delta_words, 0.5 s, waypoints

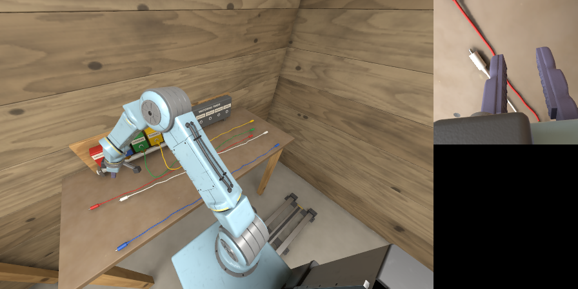R -463 550 376, -43 90 -8, -17 0 98, 27. Base. Camera 665, 0 69 72, 100 0 0

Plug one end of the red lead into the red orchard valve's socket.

R left 32 down 33 near 70 ccw 23 B500500500
